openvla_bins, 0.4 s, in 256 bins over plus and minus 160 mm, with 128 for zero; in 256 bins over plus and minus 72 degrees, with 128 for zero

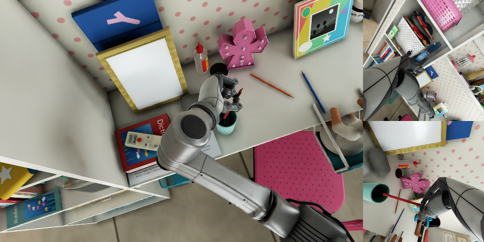R 141 -61 654, 81 1 58, -23 -91 34, 0, tips 18 42 122, 20 58 124, 7 48 69, -11 46 61. L -196 303 153, 62 -71 34, 74 40 -54, 104, tips 9 10 133, 25 -112 135, 7 -113 135, -11 -113 131. Camera 1618, -14 -32 -94

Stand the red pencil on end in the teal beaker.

129 132 139 134 133 126 1 128 128 128 128 128 128 128 128 128 128 128 128 128 128 128 128 128 128 255 128 128 128 128 128 128 128 128 128 128 128 128
